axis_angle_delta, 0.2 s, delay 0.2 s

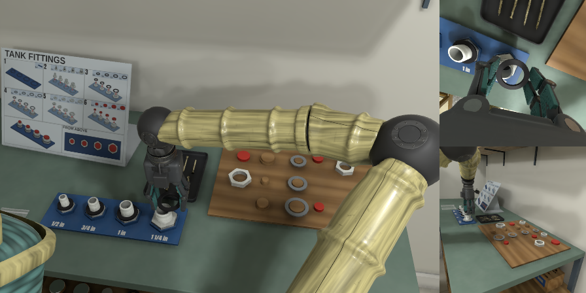R 603 -37 89, 1 -1 -100, 6 -100 1, 59. Base. Camera -39 -262 869, 73 11 -67, 14 -99 -1

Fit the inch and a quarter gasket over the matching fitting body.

position: -1.7 1.6 -0.7; rotation: 0.07 0.01 -1.00 3.9; gripper: 5.8
base: 0.0 0.0 0.0
